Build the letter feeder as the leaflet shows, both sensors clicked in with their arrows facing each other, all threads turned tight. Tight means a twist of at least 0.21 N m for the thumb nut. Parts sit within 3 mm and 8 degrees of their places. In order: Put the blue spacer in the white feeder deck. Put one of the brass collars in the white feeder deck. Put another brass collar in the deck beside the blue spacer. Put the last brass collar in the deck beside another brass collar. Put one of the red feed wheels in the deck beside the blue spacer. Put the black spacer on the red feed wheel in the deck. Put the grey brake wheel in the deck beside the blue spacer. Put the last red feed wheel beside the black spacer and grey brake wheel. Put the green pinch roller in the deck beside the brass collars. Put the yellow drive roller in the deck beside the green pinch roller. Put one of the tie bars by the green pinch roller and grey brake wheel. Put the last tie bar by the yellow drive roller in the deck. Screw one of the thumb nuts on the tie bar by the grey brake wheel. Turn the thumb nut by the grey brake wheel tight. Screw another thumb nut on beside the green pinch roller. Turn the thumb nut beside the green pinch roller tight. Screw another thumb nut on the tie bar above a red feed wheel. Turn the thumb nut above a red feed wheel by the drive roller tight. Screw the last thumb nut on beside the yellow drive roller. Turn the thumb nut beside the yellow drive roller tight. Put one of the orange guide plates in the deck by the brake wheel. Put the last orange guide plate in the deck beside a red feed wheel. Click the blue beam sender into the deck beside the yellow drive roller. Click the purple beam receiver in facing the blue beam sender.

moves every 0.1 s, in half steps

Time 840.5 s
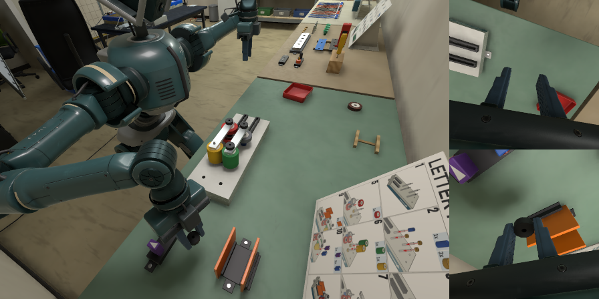C545 R479616298515598486566501575027e397573300 L520583460500600500536500593037e521560528

R521480606502464501500
R521480608502464501500
R522480609503464499500
R521480608503464499500
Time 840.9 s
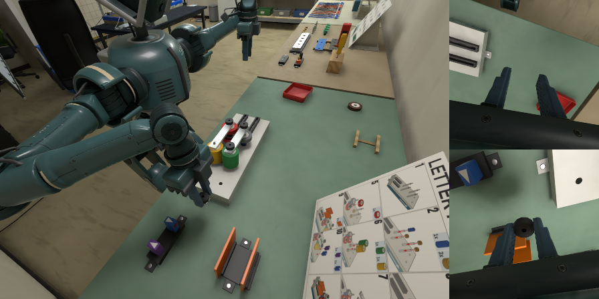C545 R483612321518598491545500589027e405571298 L520583460500600500536500593037e521560528

R519480608502464501500
R521480608502464501500
R521480608502464501500e578470507
R521480608502464501500
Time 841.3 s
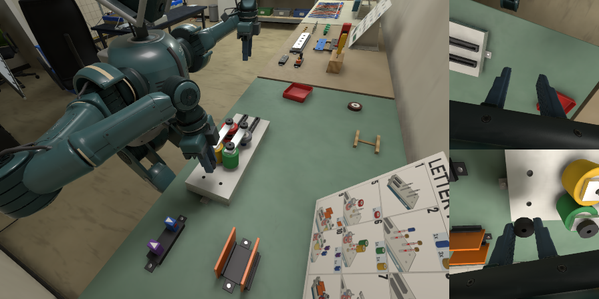C545 R487609340519598496523500597027e419566299 L520583460500600500536500593037e521560528

R517480605501466498500
R516484590503470499500
R512486572502476501500
R509490549502484501500
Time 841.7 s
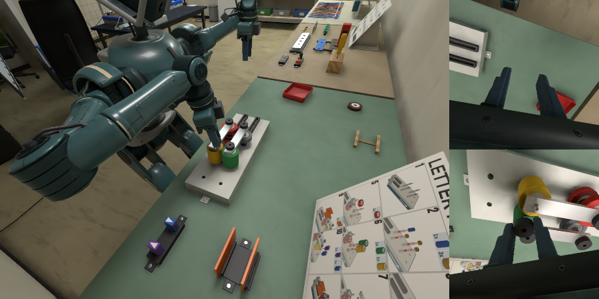C545 R490604362520598501498499600027e435562302 L520583460500600500536500593037e521560528

R506494534500488500500
R503498516
hold
hold
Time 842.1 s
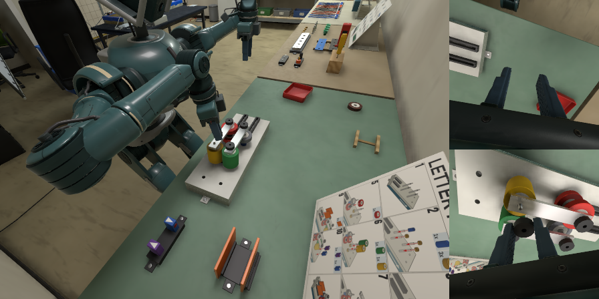C545 R491604367520598502493499600027e439561304 L520583460500600500536500593037e521560528

hold
R488506498501500498500
R476514496
R480514496501500498500
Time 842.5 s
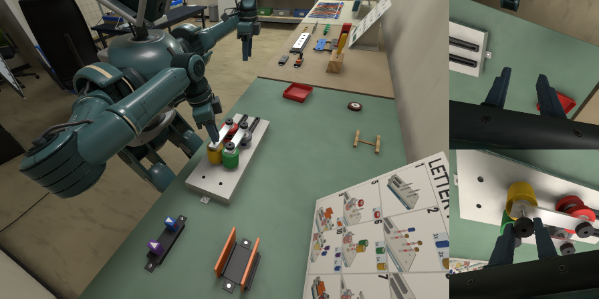C545 R488605366521598502493499600027e437562303 L520583460500600500536500593037e521560528

R494512498
R499510502
R499508502
R500506500
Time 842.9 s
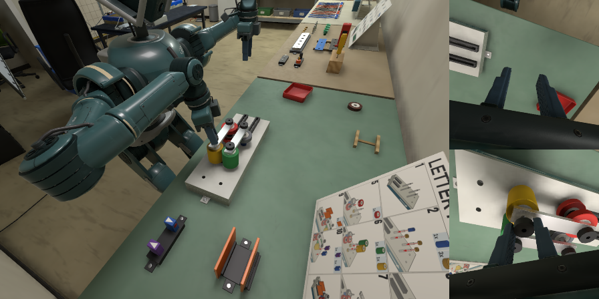C545 R488607366521598502493499600027e436563302 L520583460500600500536500593037e521560528

R501506498
R500506500
R500504500
R500502500
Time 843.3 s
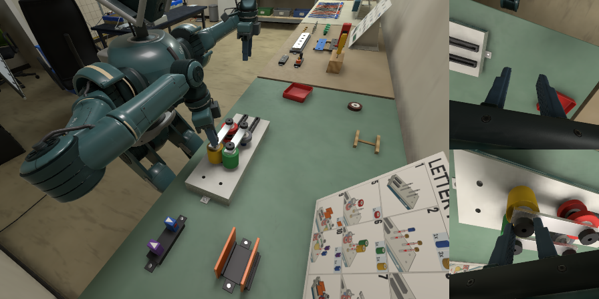C545 R488608366521598502493499600027e436563302 L520583460500600500536500593037e521560528

hold
hold
R500504500498500499500
R499506502
R499506502
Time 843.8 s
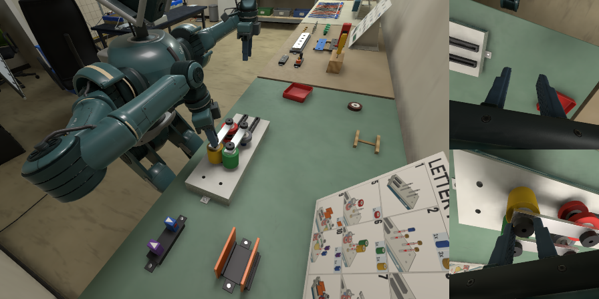C545 R488609366521598501493500600027e436564302 L520583460500600500536500593037e521560528

hold
hold
R500502500500500500510
R500502500500500500508
hold
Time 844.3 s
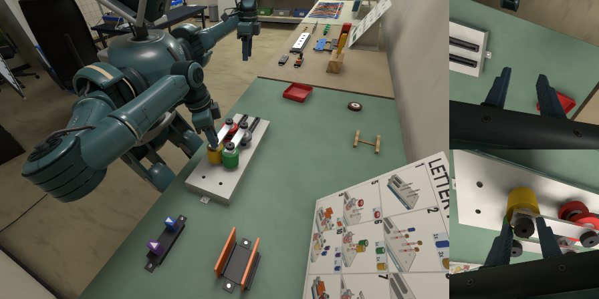C545 R488609366521598501493500600035e436564302 L520583460500600500536500593037e521560528

hold
R499500502500500506500
R497502501500500519500e522490510
R497502501499500527500
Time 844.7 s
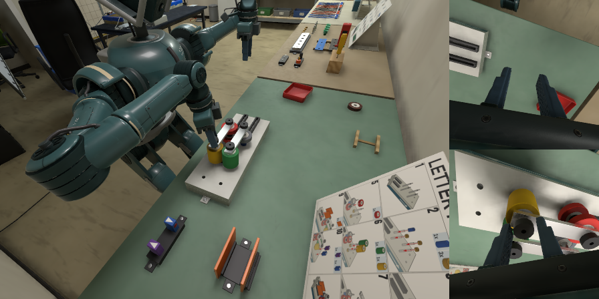C545 R488610366515599501493500600035e438563303 L520583460500600500536500593037e521560528

R498502499499500529500
R498504499498484525500
R498502499498456512500
R497500501499436502500
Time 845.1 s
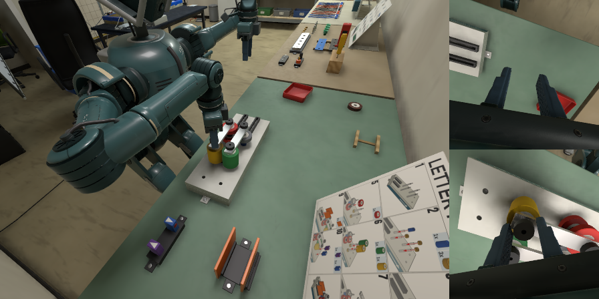C545 R487610366499600501479499598035e444563306 L520583460500600500536500593037e521560528

R500500500500430500500
R500500500500444500500e502502501
R500500500500470500500
hold
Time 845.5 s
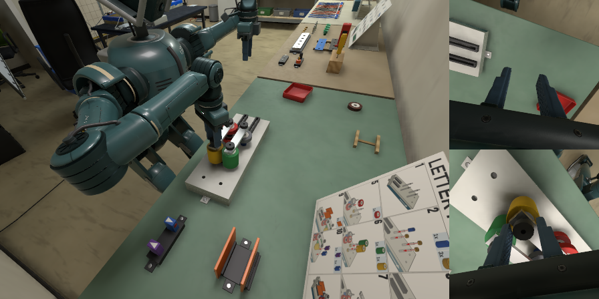C545 R487610366499600500444499583035e445564306 L520583460500600500536500593037e521560528

hold
hold
R500500500500502500485
hold
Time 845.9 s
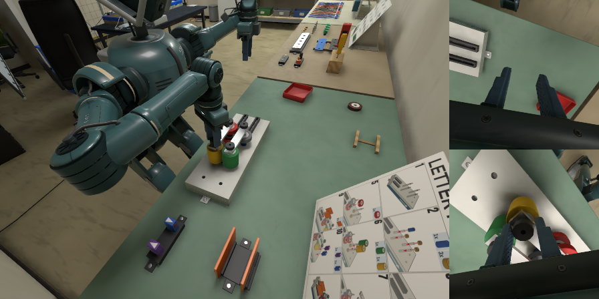C545 R487610366499600500444499583028e445564306 L520583460500600500536500593037e521560528

hold
hold
R499500502500524500500
R499500502500572500500
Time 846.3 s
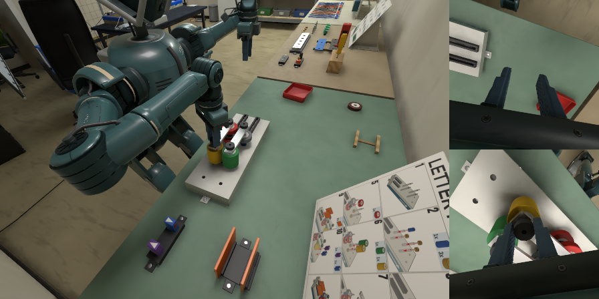C545 R487610366499600500456499590027e444564306 L520583460500600500536500593037e521560528

R499500502500608500504e496486501
R501500503500618500500
R501500503500620500500
R501500503500622500500e497482503
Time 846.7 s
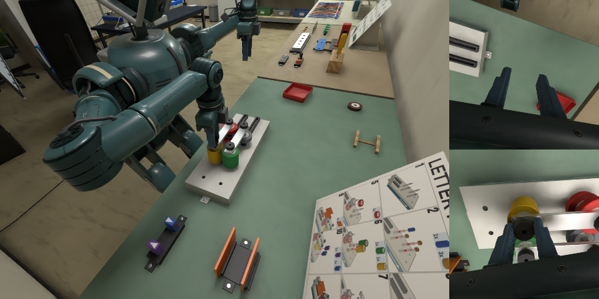C545 R487610366499600501539500592027e444561306 L520583460500600500536500593037e521560528

R502500501500620500500
R502500501500620500500
R502500501500622500500e495480503
R502500501500620500500
